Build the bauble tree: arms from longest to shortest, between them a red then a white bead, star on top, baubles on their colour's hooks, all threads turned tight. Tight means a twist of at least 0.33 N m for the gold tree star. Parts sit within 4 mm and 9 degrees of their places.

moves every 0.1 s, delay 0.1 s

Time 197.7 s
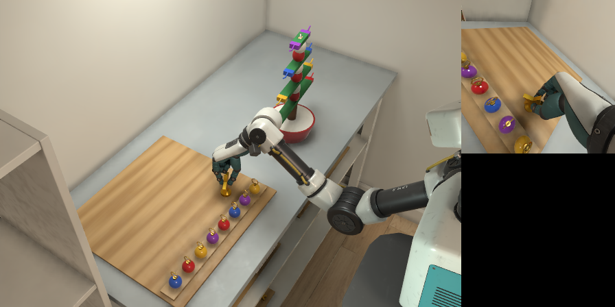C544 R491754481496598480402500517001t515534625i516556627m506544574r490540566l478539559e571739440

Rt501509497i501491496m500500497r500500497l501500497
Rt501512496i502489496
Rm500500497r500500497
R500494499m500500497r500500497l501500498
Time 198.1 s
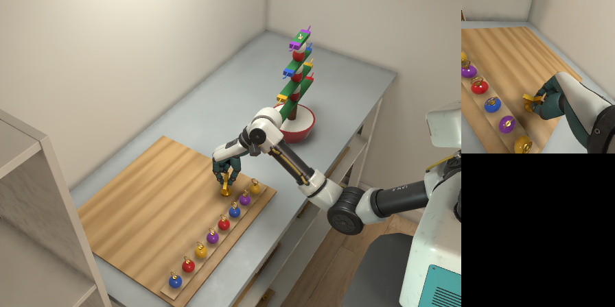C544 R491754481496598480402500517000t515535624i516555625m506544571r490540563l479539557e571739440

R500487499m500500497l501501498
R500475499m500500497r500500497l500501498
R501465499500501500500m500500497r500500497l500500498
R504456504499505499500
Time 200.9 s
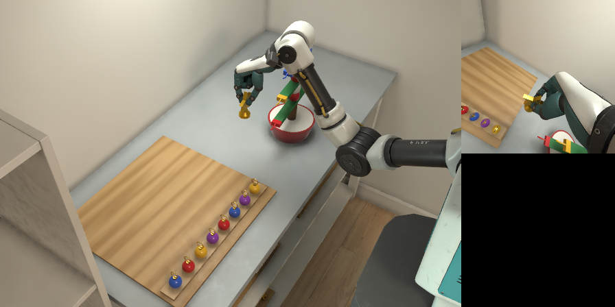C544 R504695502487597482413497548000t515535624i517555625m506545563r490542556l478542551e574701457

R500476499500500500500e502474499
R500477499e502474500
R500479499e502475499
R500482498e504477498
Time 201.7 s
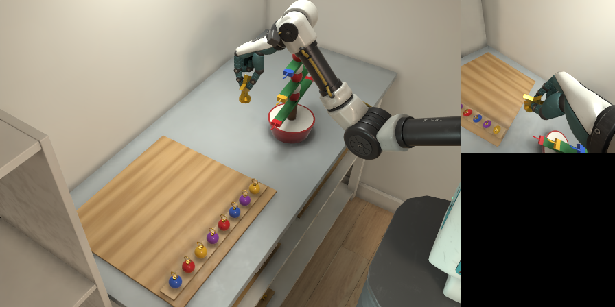C544 R504684502487597482412498548000t515535624i517555625m506545563r490542556l478542551e576687455

R500497499500500500500
Rt503511497r500501500
hold
R502495501499501499500
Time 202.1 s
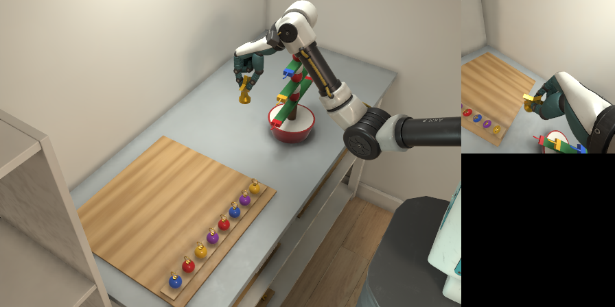C544 R504684502487597481412498548000t516535624i517555625m506545563r490543556l478542551e576687455

R505492505499502498500
R510487513499503498500
R517481522499504498500
R523476531499504499500
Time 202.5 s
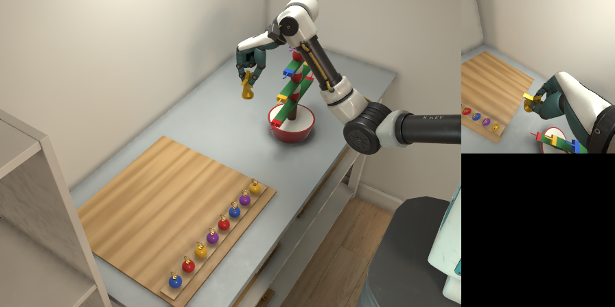C544 R508680507489597480414501552000t516535624i517555625m506545563r490543556l478542551e577683460

R527472536499504500500
R528471538500504500500
R529470538501504501500
R529471537501504501500
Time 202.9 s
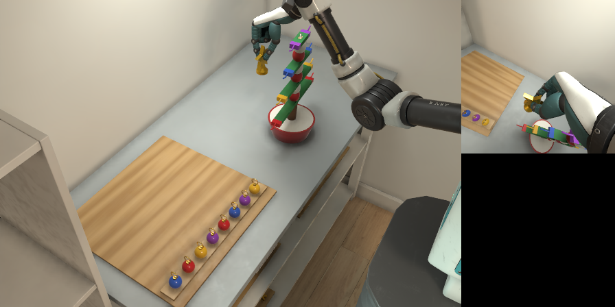C544 R519670523488597480417501556000t516535624i517555625m506545563r490543556l478542551e583673471

R530472536501505501500
R531474536501505500500
R533476537501506500500
R535479535501507500500
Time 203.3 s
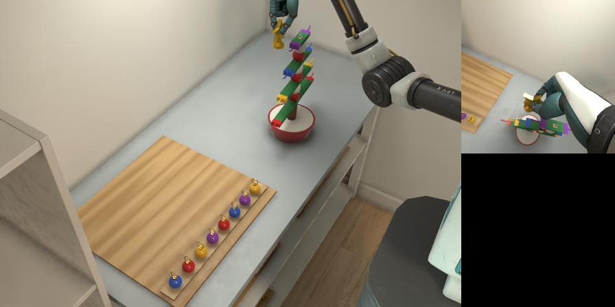C544 R531660538486597482421500562000t516535624i517555625m506545563r490543556l478542551e589663479

R535483531502508499500
R532488525502508499500t500510496
R525494516502507499500
R516500509501505499500
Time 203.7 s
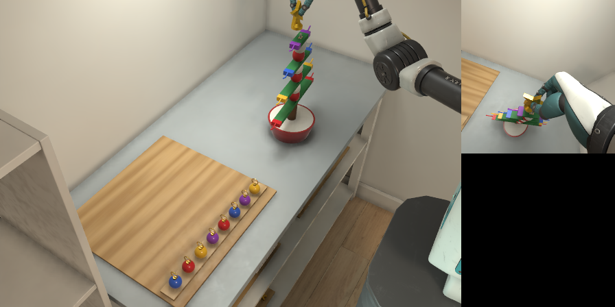C544 R543656549485598485428500570000t516535624i517555625m506545563r490543556l478542551e595657483

R508506503
R503507499
R501504498
hold
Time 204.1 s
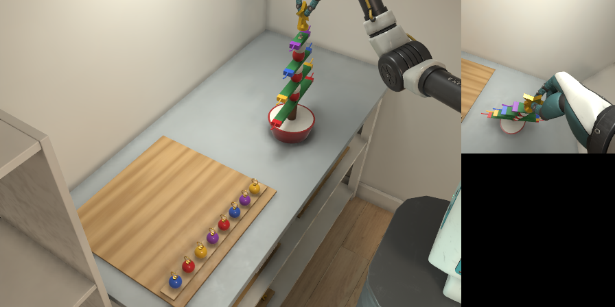C544 R545659551485598485430500571000t515535623i517555625m506545563r490543556l478542551e597659483

hold
hold
R500500498501502501500
R500502498503504502500
R501506499504505502500
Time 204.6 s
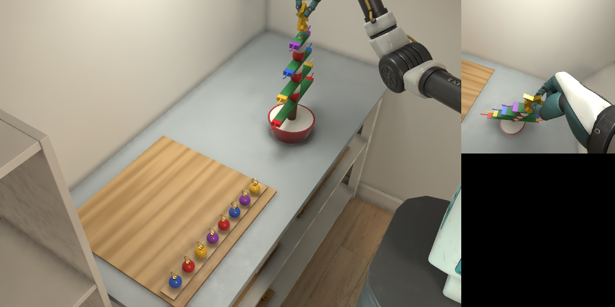C544 R545660551484598487432498573000t515535623i517555625m506545563r490543556l478542551e598662483

R501507499504505502500
R500509498t502510497
R500509498501501501500
R500507498
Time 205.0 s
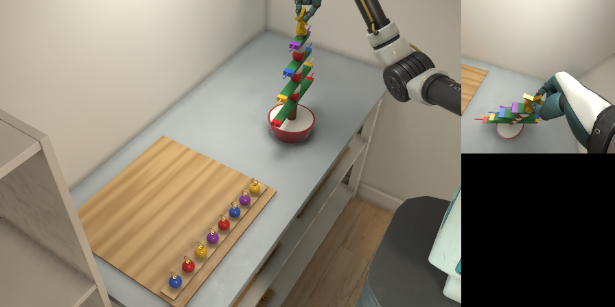C544 R545664551482598492435494576000t516535623i517555625m506545563r490543556l478542551e602667482

R501504498
R501501498
hold
hold
R500499497502517497500
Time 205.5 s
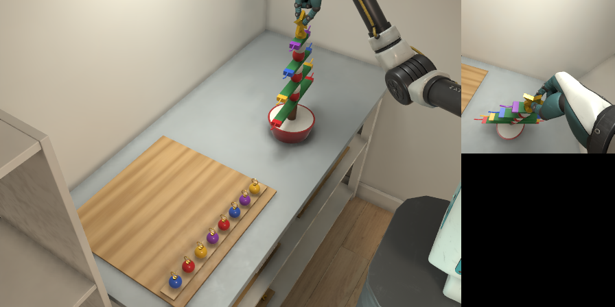C544 R545665551481598492435494576000t516535623i517555626m506545563r490543556l478542551e603668482

R500499497504533494500
R499499496504543491500
R498499497503543490500
R499499498501544491500
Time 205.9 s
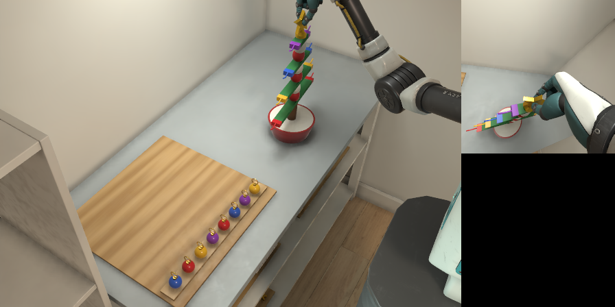C544 R545665551488599502472494596000t513535623i517555626m506545563r490543556l478542551e589671475

R500499498501543493500t505510497
R501499498501543499500
R502499497502543505500
R503499497505544510500t507510497
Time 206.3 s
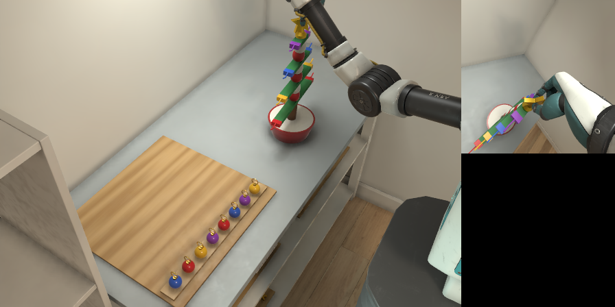C544 R545665551496600507529494595000t513535623i517555625m506545563r490543556l478542551e576665470

R503499496508544512500
R502499495510543511500
R501499495510540509500
R501499496507527505500
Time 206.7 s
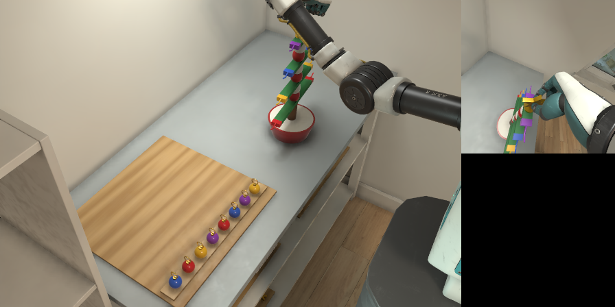C544 R546665551489597523578494562000t514535623i517555625m506545563r490543556l478542551e570661467

hold
hold
hold
Rt503493501i499502500
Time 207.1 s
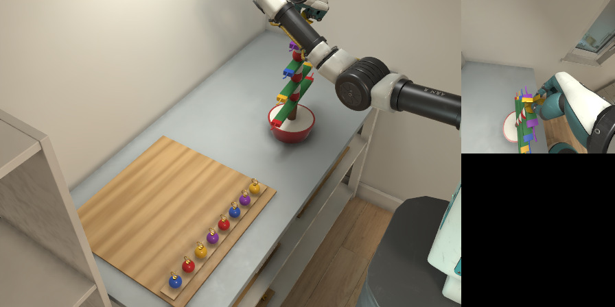C544 R546665551490595529588494548000t514535623i517555625m506545563r490543556l478542551e569659466

Rt505492501
Rt505491501
Rt502492501i499502500
Rt497493500i499502500
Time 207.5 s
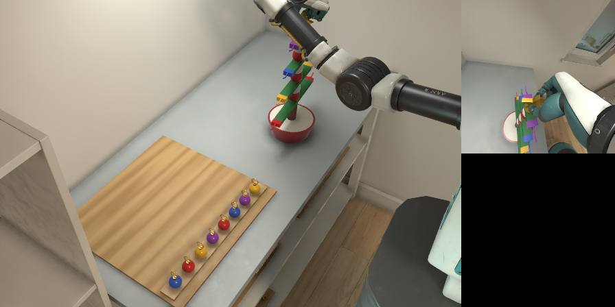C544 R546666551490595529588494548010t519526625i516557625m506545563r490543556l478542551e569659467

Rt496494499i500502500
Rt497495499i501503500
R500498498
Ri501503500
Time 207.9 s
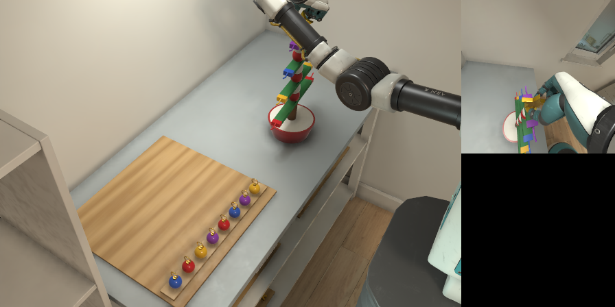C544 R546666551490595529588494548018t516519624i517559625m506545563r490543556l478542551e569659466

hold
Ri501502500
Ri501502500
Ri501502500
R501496498496492500500t500500501i503507500
R502494499488478499500i503508500
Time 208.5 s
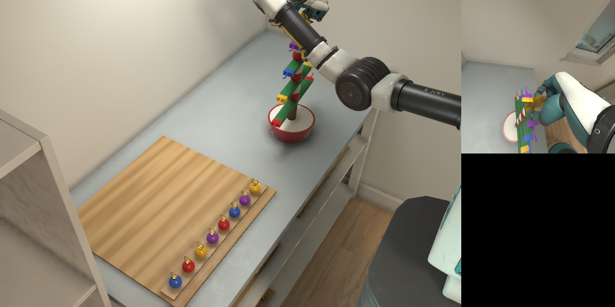C544 R546666550490595528587494549021t515518624i518563625m506545563r490543556l478542551e569659467

R503490501484463495500i502508500
R502485502486453489500i501508500
R500484501492448487500i500505500
R499485500496444488500
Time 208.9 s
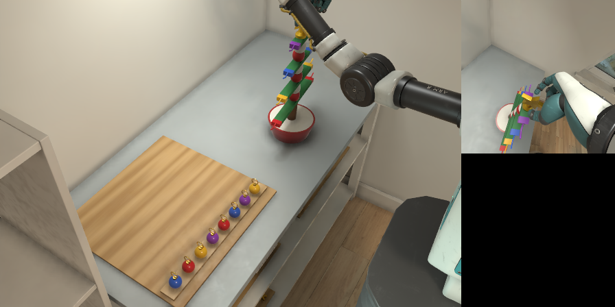C544 R546662551492600504551501586026t515518625i521573625m506545563r490543556l478542551e574658471

R499490500499443493500
R500494500501443497500
R501497500501442499500
R501498499501442500500
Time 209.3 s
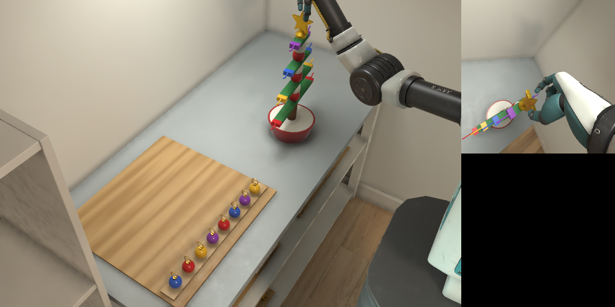C544 R546659551500600500476500597026t515518625i521575625m506545563r490543556l478542551e584663476

R500498499500442500500
R499498499500442500500
R499498498501446500500
R499500497504451500500
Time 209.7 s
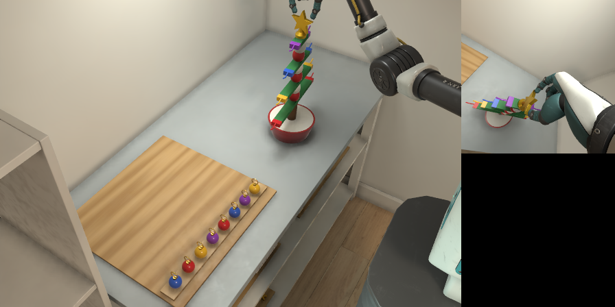C544 R546659552501600501414501551026t515518625i521575625m506545563r490543556l478542551e593656483

R499505497505464500500
R500511497503481500500
R501512498
R501507498
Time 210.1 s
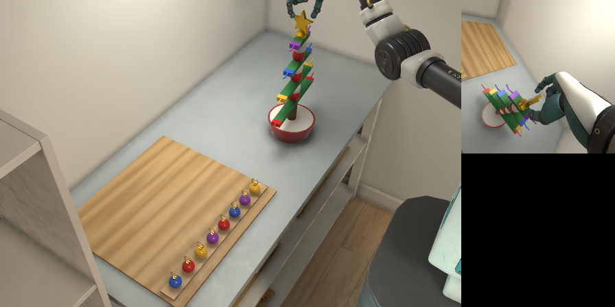C544 R545663551500600506401500511026t515518625i521575625m506545563r490543556l478542551e594653484

hold
hold
hold
R501498498497517501500
